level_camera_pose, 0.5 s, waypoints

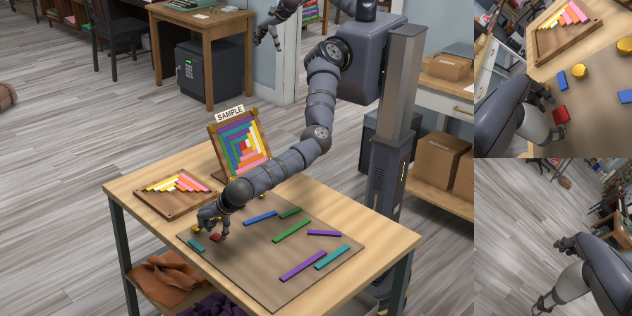R 108 651 1992, 0 100 0, -76 0 65, 96, tips 15 -12 123, 21 106 124, 4 106 125, -13 107 122, -28 104 102. L -81 956 1199, -1 100 0, 77 1 -63, 26, tips 15 -19 124, 15 -75 126, 6 -44 74, -10 -40 66, -21 -39 59. Base. Camera 992, -1 51 86, 100 2 0
R527663748500600500424500565096t500500500i500500500m500500500r500500500l500500500 L480739550499600500577501437026t500500500i500500500m500500500r500500500l500500500 B500500500

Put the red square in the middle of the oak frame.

L480743550499600500577501437016t500495500i500509499m500500499l501500500
